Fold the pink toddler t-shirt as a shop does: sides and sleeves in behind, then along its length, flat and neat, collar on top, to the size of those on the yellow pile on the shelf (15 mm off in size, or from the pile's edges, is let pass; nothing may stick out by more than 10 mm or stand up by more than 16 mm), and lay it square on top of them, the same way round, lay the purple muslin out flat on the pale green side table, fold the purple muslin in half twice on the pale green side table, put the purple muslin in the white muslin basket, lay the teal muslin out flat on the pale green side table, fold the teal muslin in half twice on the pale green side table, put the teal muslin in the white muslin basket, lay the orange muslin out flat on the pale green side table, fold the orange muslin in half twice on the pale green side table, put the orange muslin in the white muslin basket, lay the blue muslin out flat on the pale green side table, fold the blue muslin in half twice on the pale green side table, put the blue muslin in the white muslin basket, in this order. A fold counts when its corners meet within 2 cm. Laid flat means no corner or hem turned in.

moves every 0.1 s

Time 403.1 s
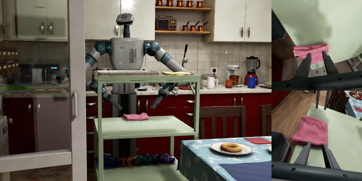C507 R472605828574567502520480404040e363567885 L533605841439574473520481404040e620554928

R484491521478500495500 L507491526477500498500
R487498521478500495500 L504498525478500497500
R491505522478500495500 L500504524477500496500
R493510522478500495500e485504551 L497509523477500496500
R494512522478500495500 L496511523477500496500
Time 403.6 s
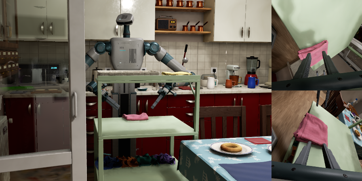C507 R467605837578560482518451415040e352566904 L534606850442565450518451415040e624553949

R495512522477500495500 L496512523477500496500
R495512523477500495500 L496512523477500495500
R494512523477500495500 L495512523477500495500
R494512523477500495500 L495512523477500495500
R494512522477500494500 L496513523477499495500
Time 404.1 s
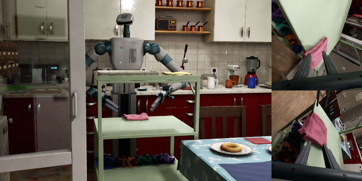C507 R465611845582545466514425435040e348566923 L532611859445549432514425435040e619558970

R496512522478500495500 L496512522478499496500
R495511519480500495500 L497511520480499496500
R496510516482501496500 L497509518482500496500
R492511514483501497500 L497509517483500496500
R490512516482501497500 L497510518482500496500
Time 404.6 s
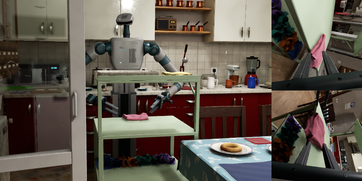C507 R464616852584530455509410458040e340556916 L531615866448532421509410457040e608563986

R491511519480500496500 L497511521480499496500
R493511523478500495500 L497512523478499495500
R496509523480500495500 L497511522479499496500
R498507517486500497500 L497508515486500497500
hold
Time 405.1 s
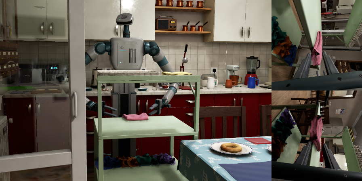C507 R461619860585512449504402482040e341557913 L530619874449514415504402482040e597567997

hold
L500500501499500500500
hold
hold
R513499502 L490500497
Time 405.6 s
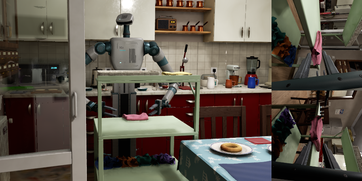C507 R461620860585512449504401483040e341558913 L530620874449513415504402483040e596567997

R526500503 L481500493
R537501504 L473500490
R541501504 L470500489
R542501504 L469501489
R540501504 L470501489500500499500
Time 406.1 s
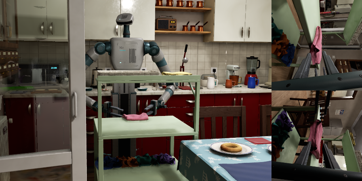C507 R476620861585512449503401483040e349566916 L519620870450513415504402483040e590573995

R533501501 L477500489
R524500497 L483500489
R518499494 L489499488
R515499492 L491500488
R514499492 L492499487
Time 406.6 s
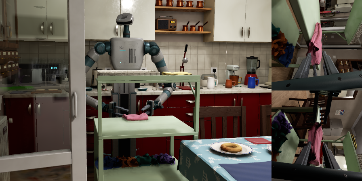C507 R485621860585512449504401483040e357573918 L513620865450513415503401483040e584577992

R513499492 L492499488
R513499492 L492499488
R513499492 L492499488
R514499492 L492499488
R513499493 L492499489
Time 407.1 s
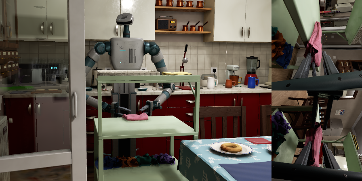C507 R491620856585512449504402483040e361576918 L510620860450513415503402483040e582580987

R509499495 L495499492
R505499498
hold
hold
hold
R500499501500500500460 L500499501500500500460
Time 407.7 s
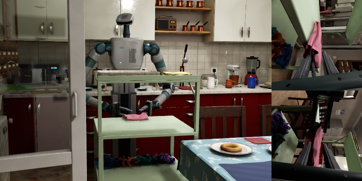C507 R493620855585512449504402483040e363577918 L509620858450513415503402483040e581581985

hold
hold
hold
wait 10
R501493498504500501500 L500493498504500501500
R502486496509500502500 L501487496508500502500
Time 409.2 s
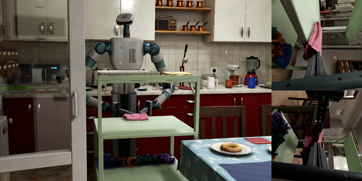C507 R493620855585513449504402482003e363578918 L509620858450514415503402482003e581581985

R503480495512499502500 L501481494511500503500
R502478496512499502500 L501481495512501503500
R500478496512500502500 L501480495513501503500e518495488
R499479494512501503500 L501479494513501503500e519495484
R499481491514501503500 L502479491514500503500e520496480
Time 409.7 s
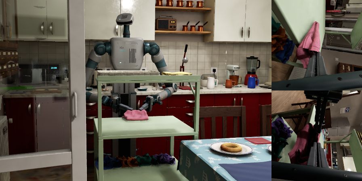C507 R494612853585523453507406466003e376584942 L509613856448526418507406466003e587580982

R500482486515501504500 L503479487515500503500e520497473
R502481482516501504500 L503479483516500503500e519498467
R503481480516500504500 L504480481516501503500
R503480480516500504500 L504480481516501504500
R503480481516500504500 L504480481516501504500
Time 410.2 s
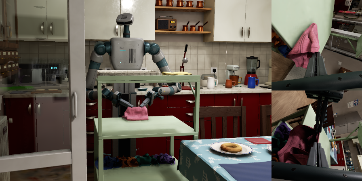C507 R495604846584537459511416447003e390590942 L511605849447540425511416447003e594578969

R504482478516500504500 L504481479516500503500
R505484475516500503500 L504484475516500503500
R506488471517500503500 L505487471516500503500
R506489469517500504500 L506489469517501503500
R507490468516500504500 L506490468517501503500
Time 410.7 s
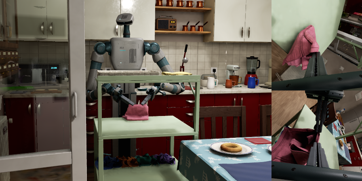C507 R497599835581549469515431429003e398593923 L513599838445553436515431429003e599577949

R506489468516500504500 L506490468517500503500
R506492468515500503500e521494445 L506491468515500503500
R506495467514500503500 L507495468513500503500
R507498467512500503500 L507498467512500502500
R507500466511500503500 L507501466511500502500
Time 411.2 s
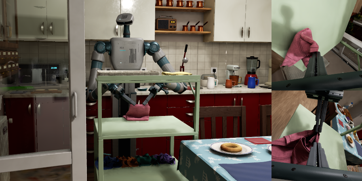C507 R500596822579558481518448416003e405590901 L516597825442563449517448417003e600572929

R507501466511500503500 L507501465511500502500e496487456
R507502466511500502500 L507502465511500502500e495486457
R506504467511500502500 L506503467511500502500
R506508468510500502500 L506506469510500502500
R505510469509500502500e518485466 L506509470509500502500
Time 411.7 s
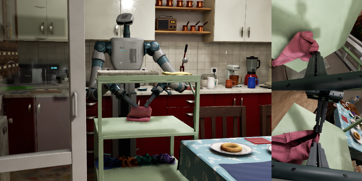C507 R503598808577563490519462409003e412585884 L518598811440568459518462409003e598567913

R506512471509500502500 L506511471509500502500
R506512471508501502500 L506512471509500501500
R506513471508501503500 L506513470509500501500
R506515470509501503500 L506516470509500501500
R506518469510500503500 L506519469510499502500
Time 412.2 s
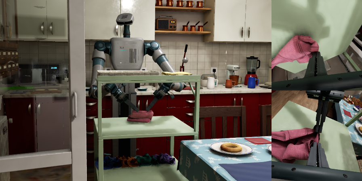C507 R506604795575566498520474405003e418578872 L521604798438571468519474405003e592564899

R506521468510500502500 L506522468510499502500
R506523467510500502500e527469462 L507523467510499502500
R505519473508501502500 L505519473508500501500
R503511484
hold
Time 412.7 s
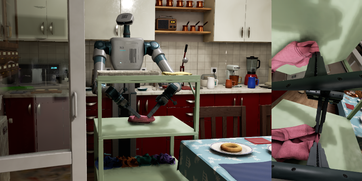C507 R508612783574567507521488403003e427568858 L523612786435573478519488403003e582559886

hold
hold
hold
L500500500
hold
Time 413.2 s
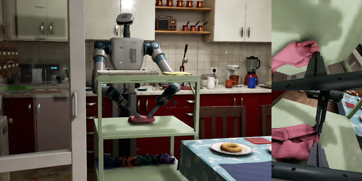C507 R508612783573568507520488403003e427568858 L523612786436573478520487403003e582558885

hold
hold
hold
hold
R501503492498500500500 L502502493499499499500
R502506484496500499500 L504506485497499499500
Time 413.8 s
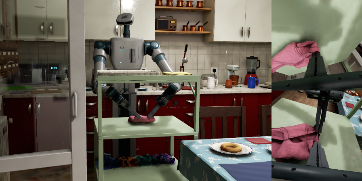C507 R508613782574567506520487403003e427567858 L524613785436574477520487403003e582558885

R504509477495500499500 L505508478495499498500
R504510475494500499500 L505510475494500498500
R504509476494500499500 L505510476494500498500
R504509477494500499500 L505509477494500498500
R504509478493501499500 L505509478494499498500
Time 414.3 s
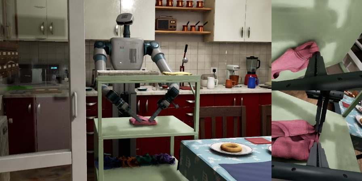C507 R510617772575566502521479404003e431561852 L526617775437573472519479404003e576556879

R504508480494501499500 L505508479494499498500
R502506486495501500500 L503506486
R501502493
hold
L500499501
